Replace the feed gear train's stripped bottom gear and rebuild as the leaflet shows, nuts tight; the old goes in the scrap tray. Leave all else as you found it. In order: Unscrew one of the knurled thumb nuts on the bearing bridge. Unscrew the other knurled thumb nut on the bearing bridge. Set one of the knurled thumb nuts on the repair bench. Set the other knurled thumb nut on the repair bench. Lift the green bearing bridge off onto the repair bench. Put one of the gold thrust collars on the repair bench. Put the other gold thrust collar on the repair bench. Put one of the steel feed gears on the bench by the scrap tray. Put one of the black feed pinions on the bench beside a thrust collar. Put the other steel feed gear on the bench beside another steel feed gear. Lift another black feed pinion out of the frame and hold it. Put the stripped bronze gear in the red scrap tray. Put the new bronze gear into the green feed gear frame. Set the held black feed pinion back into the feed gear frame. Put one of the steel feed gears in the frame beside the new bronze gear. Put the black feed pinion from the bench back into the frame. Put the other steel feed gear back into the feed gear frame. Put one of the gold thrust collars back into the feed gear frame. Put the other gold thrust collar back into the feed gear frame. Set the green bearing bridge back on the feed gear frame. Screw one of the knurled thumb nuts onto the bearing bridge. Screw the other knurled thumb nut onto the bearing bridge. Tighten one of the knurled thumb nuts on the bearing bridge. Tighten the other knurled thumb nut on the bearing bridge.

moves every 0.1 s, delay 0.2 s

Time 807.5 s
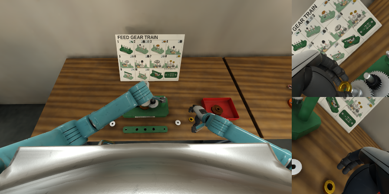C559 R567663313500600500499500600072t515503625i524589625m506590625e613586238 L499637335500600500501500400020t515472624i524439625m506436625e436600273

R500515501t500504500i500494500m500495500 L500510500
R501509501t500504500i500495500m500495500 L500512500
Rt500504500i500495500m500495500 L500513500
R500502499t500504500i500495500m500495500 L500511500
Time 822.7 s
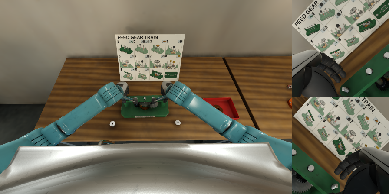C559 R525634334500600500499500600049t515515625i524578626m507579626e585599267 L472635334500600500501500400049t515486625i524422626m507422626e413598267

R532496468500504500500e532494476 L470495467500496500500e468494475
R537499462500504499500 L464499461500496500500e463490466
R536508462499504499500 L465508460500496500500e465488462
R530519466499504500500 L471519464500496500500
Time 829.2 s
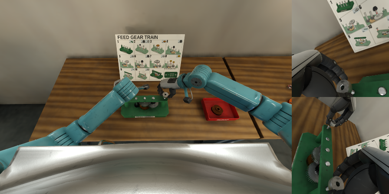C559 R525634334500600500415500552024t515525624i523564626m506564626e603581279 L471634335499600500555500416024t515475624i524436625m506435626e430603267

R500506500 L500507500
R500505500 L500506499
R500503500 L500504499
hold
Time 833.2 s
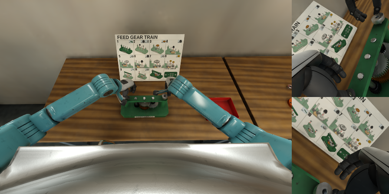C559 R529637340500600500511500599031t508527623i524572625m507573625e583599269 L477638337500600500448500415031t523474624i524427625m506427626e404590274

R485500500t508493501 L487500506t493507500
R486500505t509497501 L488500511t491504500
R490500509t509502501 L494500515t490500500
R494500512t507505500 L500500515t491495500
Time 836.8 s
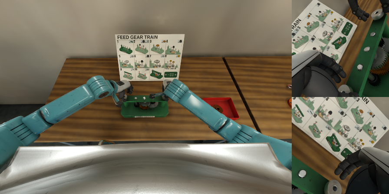C559 R525638339500600500511500599046t507512624i524572625m507573625e579600270 L472638338500600500448500415043t524486625i524427625m506427626e401589274

R500500513t507508500 L506499513t490493499
R505501513t505512500 L510499511t493488499
R510501511t501514500 L514499507t497484499
R515501508t497516499 L517499502t503483499
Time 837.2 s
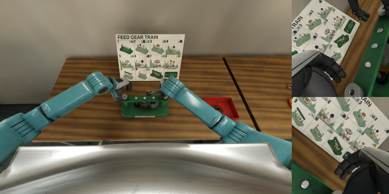C559 R523638343500600500511500599051t519507625i524572625m507573625e577599272 L472639342499600500448499415051t512493625i524427625m506427626e404588276

R517501501t494513499 L517499496t508484500
R518501496t492511499 L516499490t513487500
R516501491t487505499 L513500485t515491501
R510502485t487496500e512499492 L509501482t516498501
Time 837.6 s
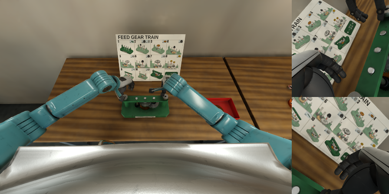C559 R528638344500600501512499599029t526529623i524572625m507573625e581599271 L476638342499600501447500415031t502474622i524427625m506427626e407589276

R503503483t488491501 L498502483t515507502
R495503484t491486502 L490502488t510512503
R489503488t496483503 L487503494t505515503
R487502491t501484503 L486502498t499515503
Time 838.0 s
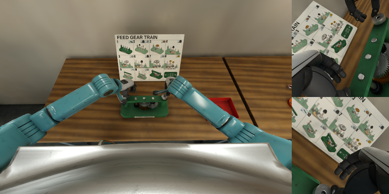C559 R529638340500600500511500599027t508531622i524572625m507573625e582599269 L476638337500600500447500415025t523467622i524427625m506427626e404590274

R489500490t506487502 L487500496t496513502
R493499488t509493501 L489498492t495510501
R498499491t507499500 L494499493t492504500
Rt505506500 Lt493497499
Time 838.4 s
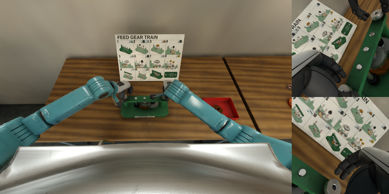C559 R526638336500600500511500599044t511513624i524572625m507573625e581600267 L472638335500600500448500415042t523484625i524427625m506427626e400589271

Rt502507500 Lt494494499
Rt501506500
hold
hold
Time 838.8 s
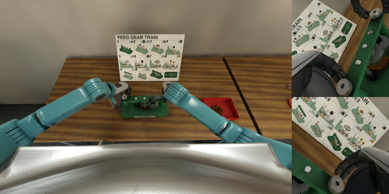C559 R525638335500600500511500599039t515519625i524572625m507573625e581601266 L471638334500600500448500415038t515480624i524427625m506427626e399589270

R500500499500499500500 L501500500500498500500
R500500500500489500500 L501500500500489500500
R500500500500477500500 L500500500500476500500
R500500500500462500500 L500500500500461500500
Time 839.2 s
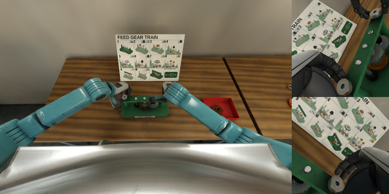C559 R525638335500600500505500600038t515520624i524572625m507573625e583600266 L471638334500600500453500412037t515480624i524427625m506427626e401590270

R500500500500451501500e542471516 L501500500500449500500e544526492
R501500500499446501500 L500500501500443501500
R501500501499445501500 L500499501501446501500
R501499501499448501500 L500499499501466501500
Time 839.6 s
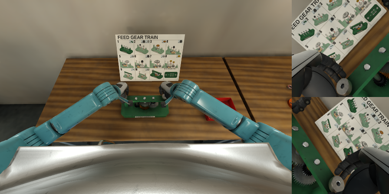C559 R525638334501600500443501582038t515520624i524572625m507573625e598589273 L471638334500600499519499402037t515480624i524427625m506427626e417600266

R500498501500451501500 L500500499500487501500
R500498501500451501500
R499499501499450502500
R499499501499449501500
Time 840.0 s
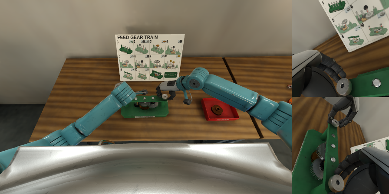C559 R526638335501600500405501531038t515520624i524572625m507573625e601578284 L471638334500600500548500412037t515480624i524427625m506427626e427603266

R498499500499446501500
R498499499499445500500
R499499499500445500500
R499500499500444500500e449483528
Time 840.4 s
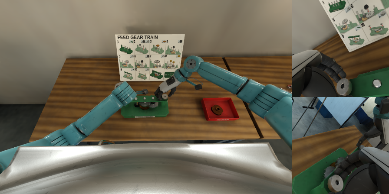C559 R526638335500600500410500457038t515520624i524572625m507573625e586575296 L471638334500600500548500412037t515480624i524427625m506427626e427603266

R499500499500444500500
R500499500500445499500
R500499500500445498500
R500499500500457498500
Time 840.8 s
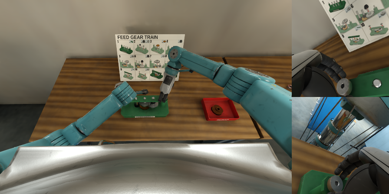C559 R525638335498600500479500402038t515520624i524572625m507573625e566569306 L471638334500600500548500412037t515480624i524427625m506427626e427603266

R500500500500478499500
R501500500
hold
hold
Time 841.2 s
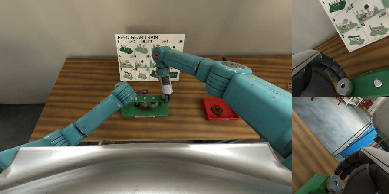C559 R525638335499600500518500402038t515520624i524572625m507573625e557567307 L471638334500600500547500412037t515480624i524427625m506427626e427603266

Rt500505500i500496500m500495500 Lt500496500i500505500m500506499
L499499500
Rt500505500i500496500m500495500 Lt500496500i500505500m500506500
Rt500505500i500496500m500495500 L500500500t500496500i500505500m500505500
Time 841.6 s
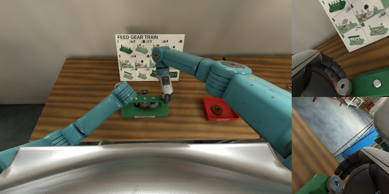C559 R526638335500600500518500402031t515523625i524570625m507570625e557567307 L471638334500600500547500412031t515477624i524431625m506431625e427603266

Rt500499500i500496500m500495500 Li500505500m500499500
Rt500501500i500501501m500499500 Lt500501500i500501500m500501499
Rt500505499i499500500m499498499 Lt500497499i500502499m500503499
R500501500500502500500t501511498i499498499m499497498 L501501500500501500500t501494499i499503499m500505499
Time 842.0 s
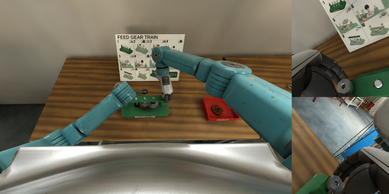C559 R526638335500600500518500402028t515524625i524568626m507566626e557567307 L471638334500600500548500412028t515476624i524433626m506432625e427603266

R500500500500510500500t500507498i500498499m500498499e505498501 L501501500500510500500t500497499i499502499m500503499
R500500500500522500500t500505499 L500500499500521500500t500496499i499502499m500503499
R500500500500538500500 L500500499500535500500i500503499
R500500500500551500500t501505499 L501501500500547500500e451482504
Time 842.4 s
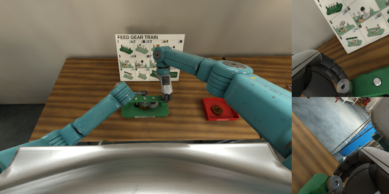C559 R526638335500600500502500400026t514526624i524568625m507567625e560567307 L471638334499600500534500406026t515475624i523433625m506433625e423602266

R501500500500557500500t502506499m500497499 L501500500500552499500t500496499
R501500500500558500500t502507499e557512479 L500500499499553499500t500494499m500504499
R501500500500558500500t502508499i499498500 L500500499499553499500
R501500499500558501500 L500500499499553499500
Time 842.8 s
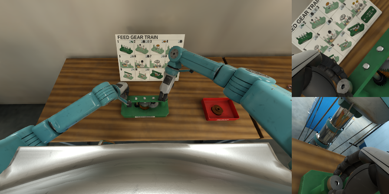C559 R526638335501600501431501428026t514526624i524568625m507567625e580572301 L471638334499600500463500407026t515475624i524434625m506433625e403592269

R501500499500555501500t502508498i499496499m499496498 L500501499499551499500
R500501499500552501500m499495499 L500500500500548499500
R499501499500551501500e526512469 L500500500500547500500
R499501498500552501500e512528461 L500500500499547500500
